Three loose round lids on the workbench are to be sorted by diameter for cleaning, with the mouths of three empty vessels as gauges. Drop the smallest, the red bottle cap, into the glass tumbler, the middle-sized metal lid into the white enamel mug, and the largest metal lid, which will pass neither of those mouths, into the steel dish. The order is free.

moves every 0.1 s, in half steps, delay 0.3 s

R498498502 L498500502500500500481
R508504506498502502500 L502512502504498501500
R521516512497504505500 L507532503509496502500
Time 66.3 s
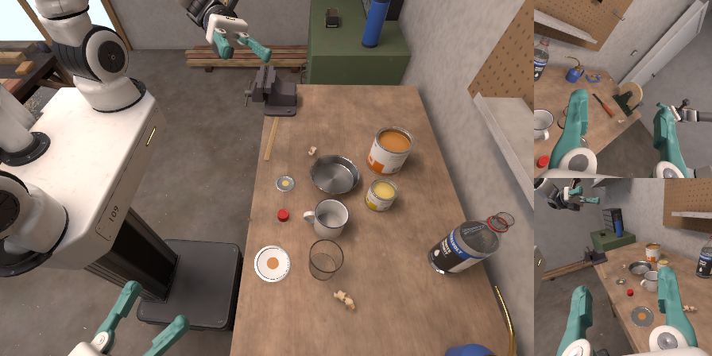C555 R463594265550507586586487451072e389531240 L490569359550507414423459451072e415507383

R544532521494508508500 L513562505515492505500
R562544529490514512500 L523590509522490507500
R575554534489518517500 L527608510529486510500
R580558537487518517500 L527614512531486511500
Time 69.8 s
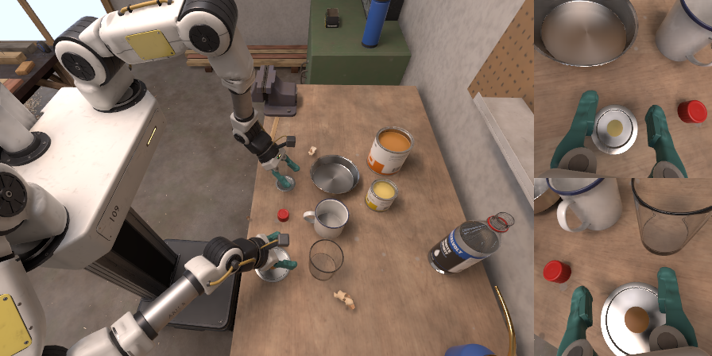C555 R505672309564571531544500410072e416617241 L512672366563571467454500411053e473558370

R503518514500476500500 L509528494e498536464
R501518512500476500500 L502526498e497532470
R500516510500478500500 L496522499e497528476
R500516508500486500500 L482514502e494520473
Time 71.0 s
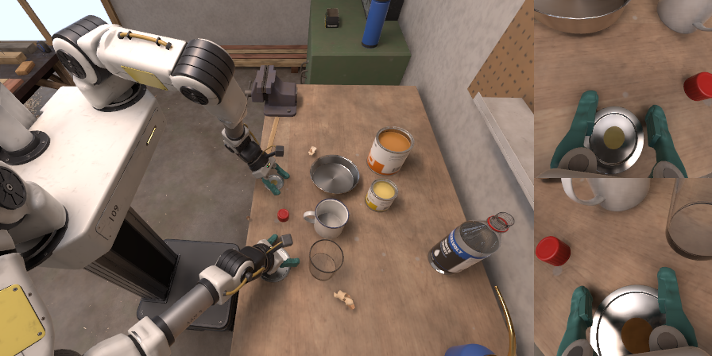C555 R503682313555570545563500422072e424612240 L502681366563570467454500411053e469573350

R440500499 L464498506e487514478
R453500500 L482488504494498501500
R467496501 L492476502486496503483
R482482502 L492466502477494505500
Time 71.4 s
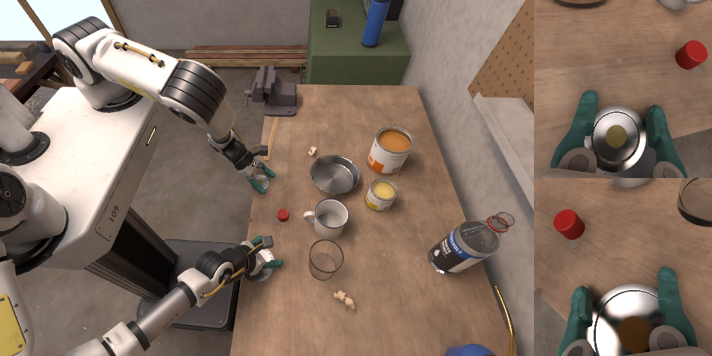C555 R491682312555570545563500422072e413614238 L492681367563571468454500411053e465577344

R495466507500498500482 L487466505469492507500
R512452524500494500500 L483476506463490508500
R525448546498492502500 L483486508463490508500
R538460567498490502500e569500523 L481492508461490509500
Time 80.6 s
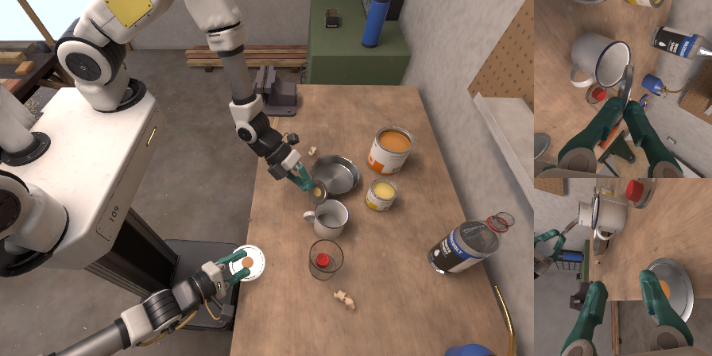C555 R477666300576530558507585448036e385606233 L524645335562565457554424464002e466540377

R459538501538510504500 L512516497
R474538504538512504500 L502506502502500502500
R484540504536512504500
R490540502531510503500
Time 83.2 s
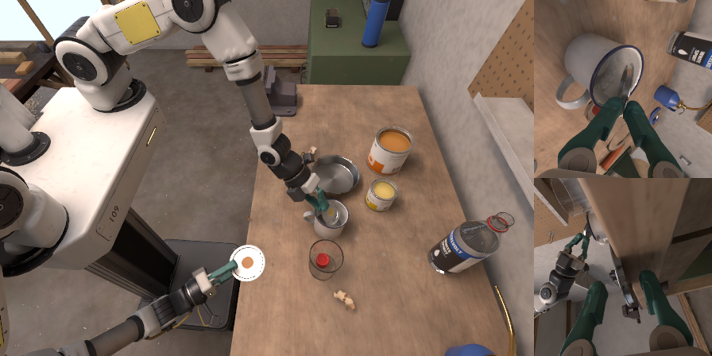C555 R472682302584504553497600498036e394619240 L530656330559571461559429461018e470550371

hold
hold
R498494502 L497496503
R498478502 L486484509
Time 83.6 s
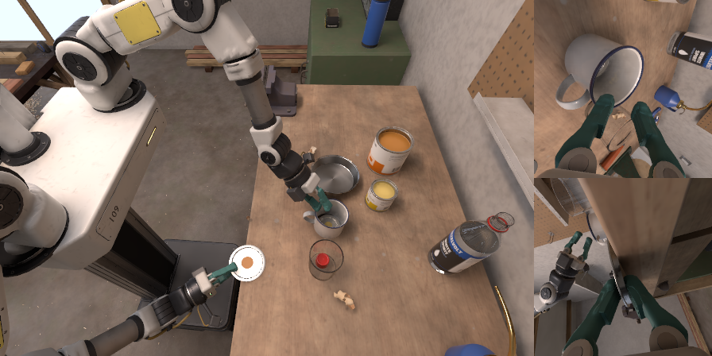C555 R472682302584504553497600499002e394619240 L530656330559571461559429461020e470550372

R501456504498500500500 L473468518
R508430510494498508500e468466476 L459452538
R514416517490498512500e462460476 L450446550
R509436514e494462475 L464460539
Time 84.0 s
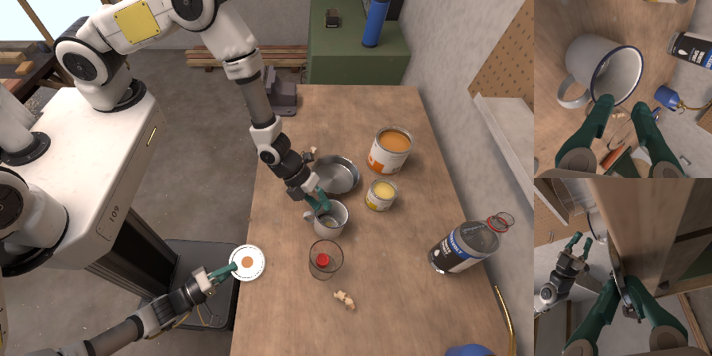C555 R472680302584504553496600498002e392617238 L528655331559571462559429461020e469546373

R502472508498498502500e545464471
Re578466472 L498498502
R502500500500500500500e589464478
Re595464487
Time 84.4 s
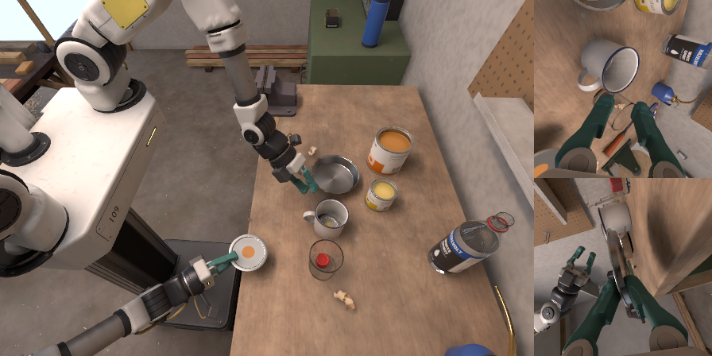C555 R474667305583512554490599494002e391609233 L521646339560571461559429461020e465538377

Re602462496
Re604464507
Re609464519
Re607466529
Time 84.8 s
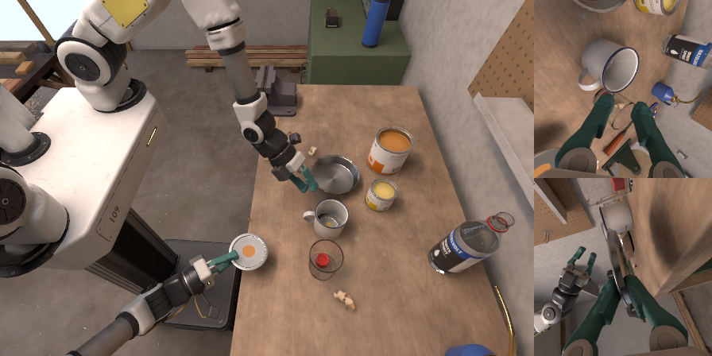C555 R474667305583512554490599494002e410601230 L521646338559571462559429461020e465538377

Re606468542
Re598474552
Re594476563
Re590480574
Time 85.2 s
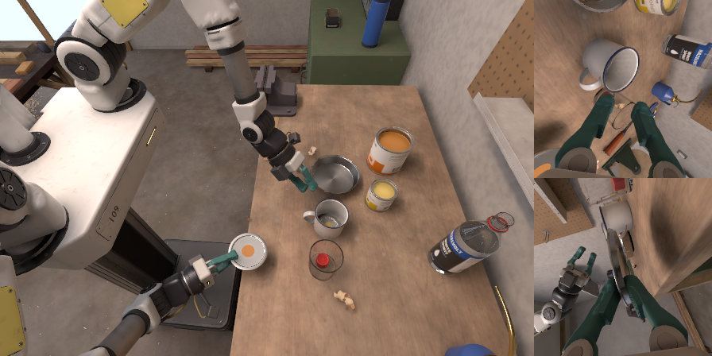C555 R474667305583512554490599494002e432594235 L521646339559571462559429461020e465538377

R504484507498502502500e574466565 L491494516500500500540
R516446517492500512500e553422543 L479482554500500500540
R530418532487500517500 L471474591500500500540
R542414550486498520500 L471478609498500498540
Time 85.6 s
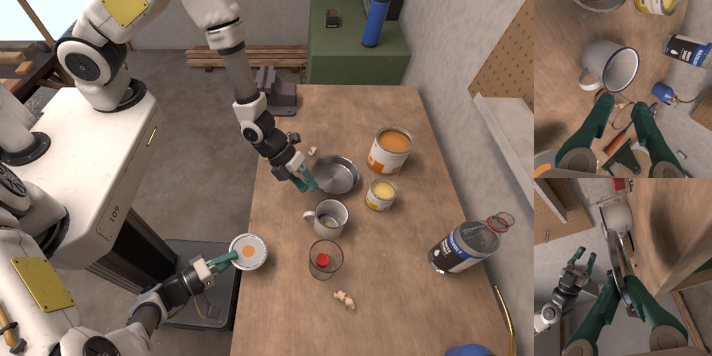C555 R474667305583512554490599493002e450588248 L521646339559571461559429461020e464537378

R553428564488496519500 L475484614498500500540
R565452571489496517500e524410560 L477488614500500500531
R574472575489498515500e523440567 L478490614
R580484580491500514500 L478490614
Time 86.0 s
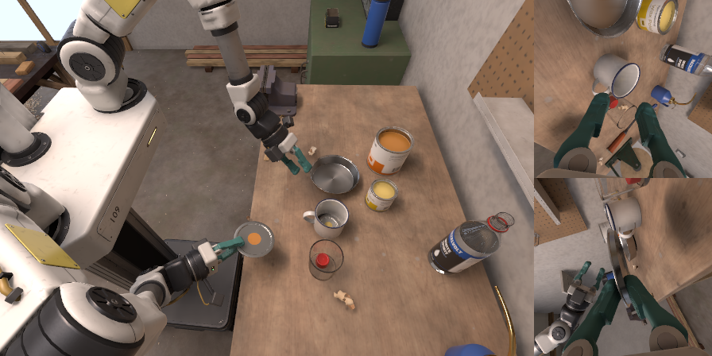C555 R481652312581526553478596485002e455565254 L516642356560570461559429462055e459532392

R579492578491500514500 L478488612
R577494577491500514500 L478486610
R577492579491500514500 L478488610e459500554
R579492578490500512500 L478488610e465502545
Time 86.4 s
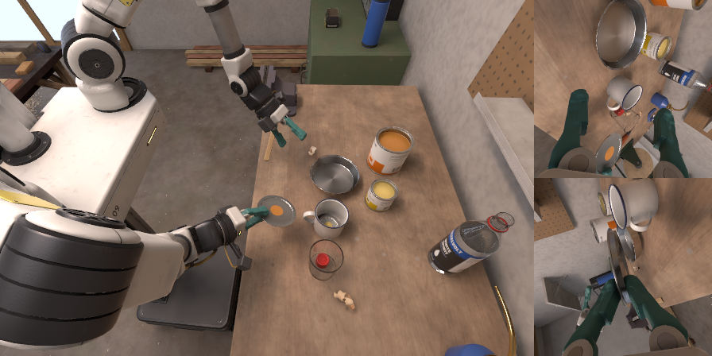C555 R497647328576538552469592478002e460556268 L512640380559571462559429461072e452530407

R581492578490498512500 L478488610
R581494576491498514500 L478490603
R578498575489500515500 L481492588
R578510573489500515500 L484492565
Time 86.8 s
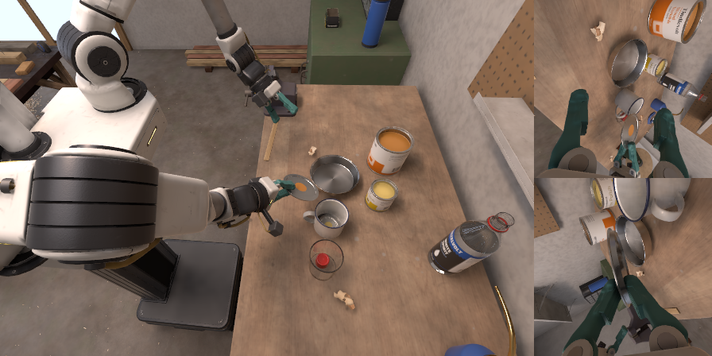C555 R513646344572548550460587472002e463553282 L508638403560571462559429462072e444530416

R570524566490500512500 L490494539
R562540556492498510500 L495496515
R549550542494500508500
R530546524495500505500
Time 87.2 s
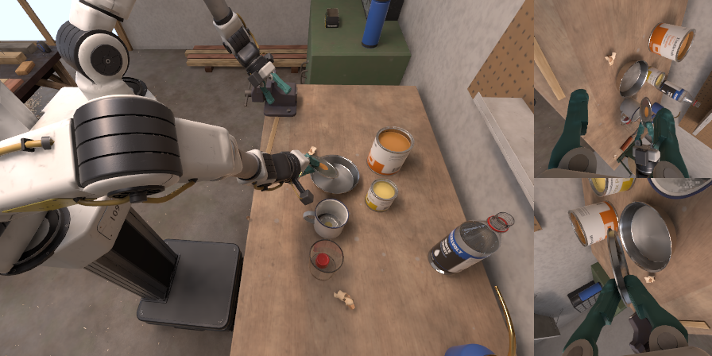C555 R530647360566559547452581466002e464557298 L504636419559571461559429461072e442530418

R516534509 L497498497
R506516499
hold
hold
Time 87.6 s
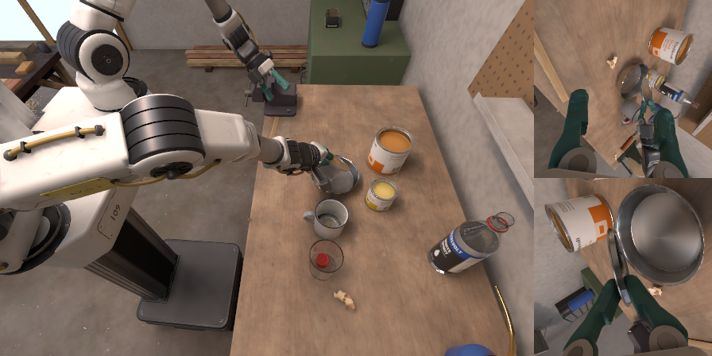C555 R538656369562564545448577463002e464568308 L504636421559571461559429461072e442530418

R499500496498500500500
R499500496
L497498497
hold
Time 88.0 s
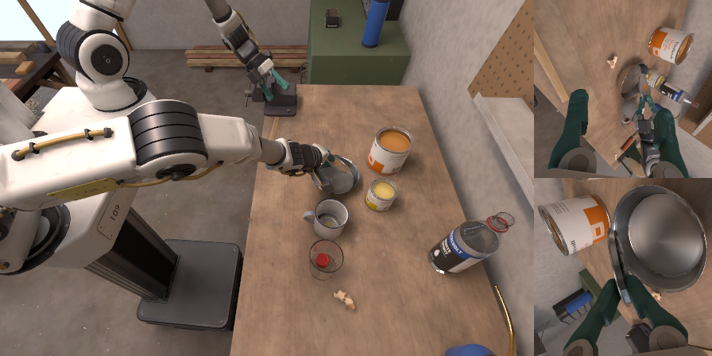C555 R539657369562564545448576462002e464569309 L504636421559571461559429461072e442531419

hold
L497496497
hold
hold
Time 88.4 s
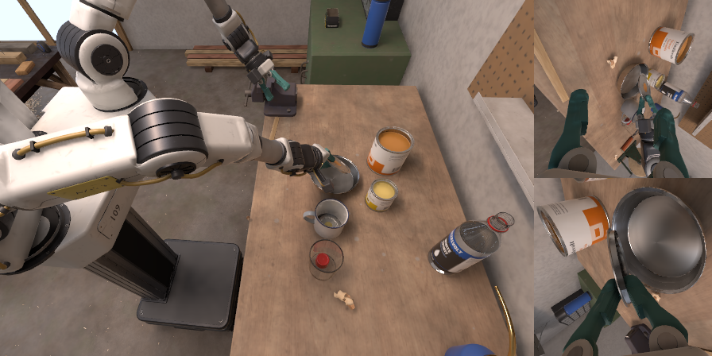C555 R539657369562565545447576462002e464569309 L504636420559571461559429461072e442531418

R499510496
R501520494
R501528494502502500500
R501528494
R501526494
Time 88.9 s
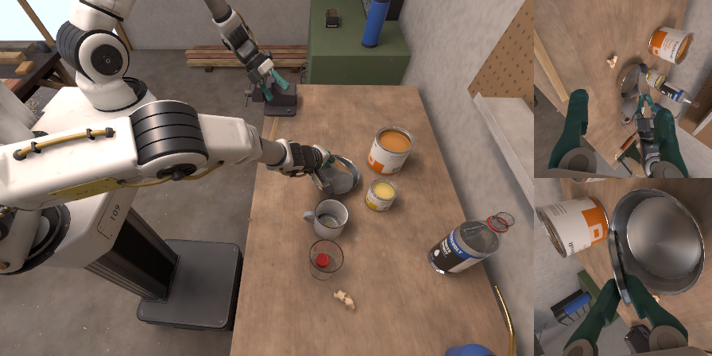C555 R539660369562565545447576462002e465571309 L504636420559571461559429461072e442530418

R501520494500502498524
R499512496
hold
hold
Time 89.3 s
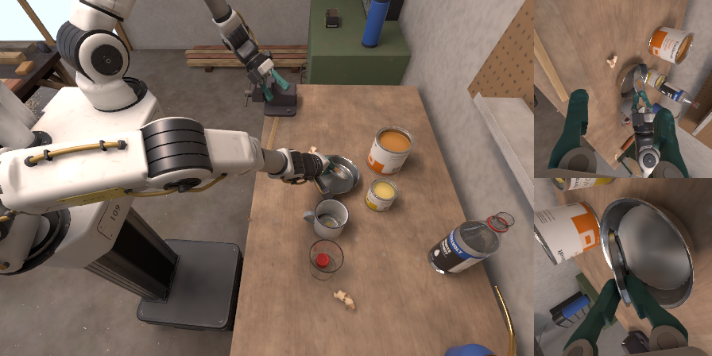C555 R540665368562565544447576463002e465577309 L504636420559571461559429461072e442530418

hold
hold
R495496497
R485486489e504482483
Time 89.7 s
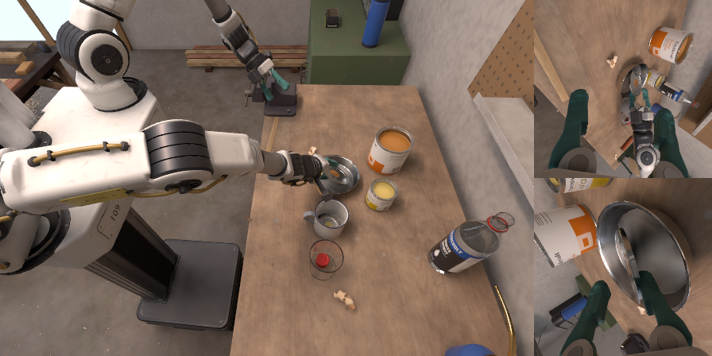C555 R540666368563564544447576463030e465577309 L504636420559571461559429461072e442530418

R473472481
R458454468
R446440461500498500540
R444430459500498500540
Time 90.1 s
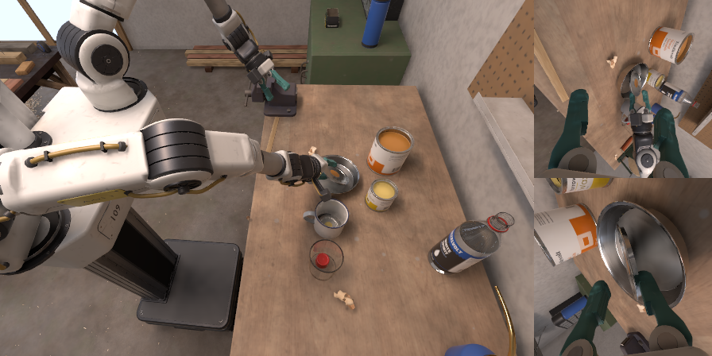C555 R538664366563564544447576463030e465573306 L504636420559571461559429461072e442530418

R451430464500500502540
R463444473500500502540
R476462483500500500532e489462480
R488480490
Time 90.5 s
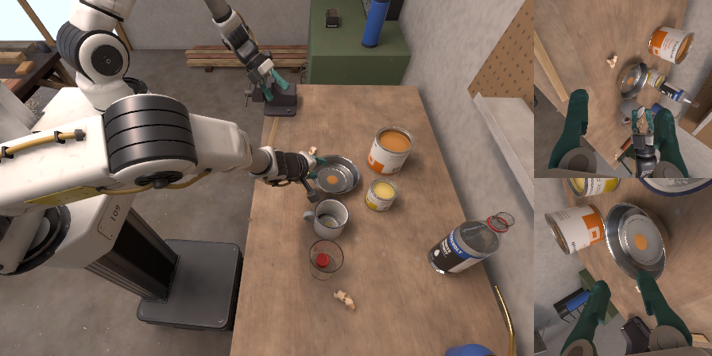C555 R527651359563564544447577463040e464556298 L504636420559571461559429461072e442530418

hold
hold
hold
hold
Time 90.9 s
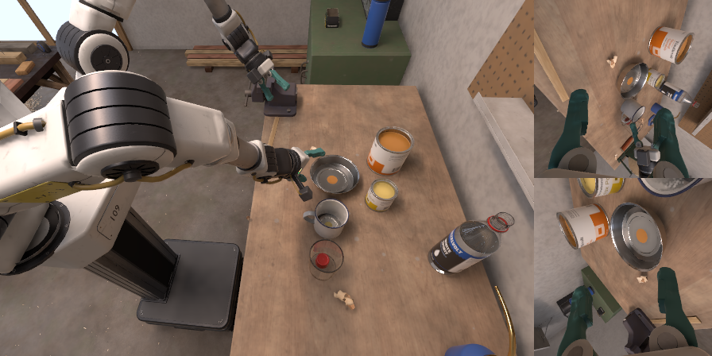C555 R525646357563564544447576463072e462550296 L504636420559571461559429461072e442530418

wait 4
R497498497
hold
R497496497
hold
hold
hold
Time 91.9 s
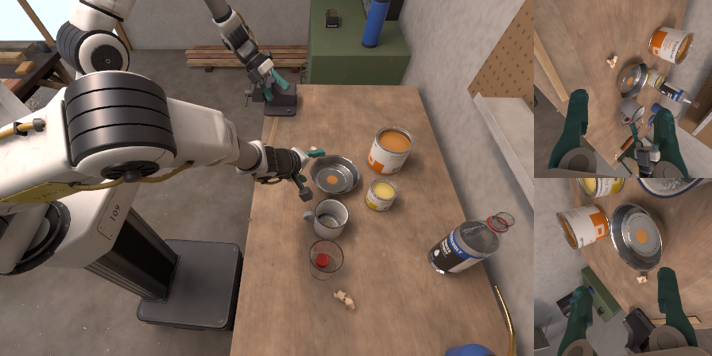C555 R524646357563564544447576463072e462550296 L504636420559571461559429461072e442530418

hold
hold
hold
hold
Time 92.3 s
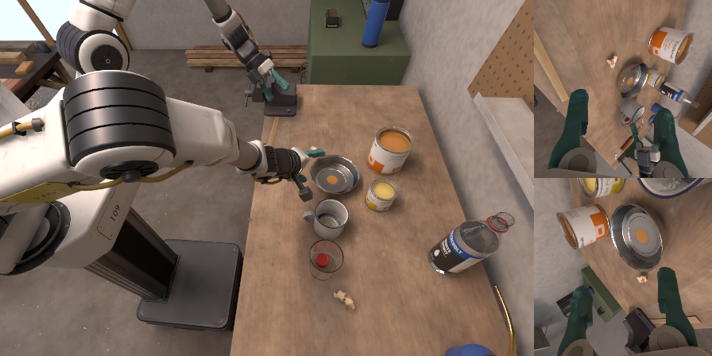C555 R524646357563564544447576463072e462550296 L504636420559571461559429461072e442530418

hold
hold
hold
hold
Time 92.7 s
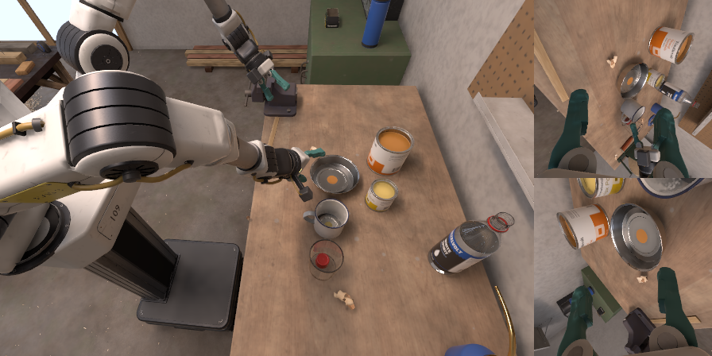C555 R524646357563564544447576463072e462550296 L504636420559571461559429461072e442530418

done
